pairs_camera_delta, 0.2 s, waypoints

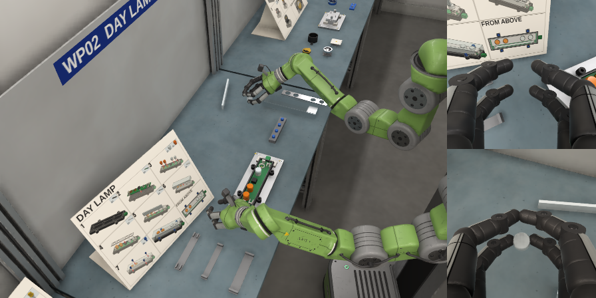R 98 -219 1634, -77 42 48, 2 -74 67, 0, tips 18 -8 143, 18 5 142, -18 16 146, -18 -17 146. L -14 194 1257, -47 2 88, 76 -51 41, 21, tips 18 19 147, 18 -18 147, -18 -18 146, -18 18 147. Base. Camera 1172, -5 -68 -74

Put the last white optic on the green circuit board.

R: position x=+16 y=+109 z=-100 rotation rx=-1.6 ry=-16.5 rz=-18.3 grip=+1 thumb thumb_x=+0 thumb_y=+3 thumb_z=-1 index index_x=+0 index_y=-5 index_z=-2 middle middle_x=+0 middle_y=-16 middle_z=-6 ring ring_x=+0 ring_y=+15 ring_z=-6 | L: position x=+0 y=+1 z=+0 rotation rx=+0.1 ry=+0.0 rz=+0.0 grip=+1 thumb thumb_x=+0 thumb_y=+0 thumb_z=+0 index index_x=+0 index_y=+0 index_z=+0 middle middle_x=+0 middle_y=+0 middle_z=+0 ring ring_x=+0 ring_y=+1 ring_z=+0 | base forward=+0 left=+0 turn_left=+0.0
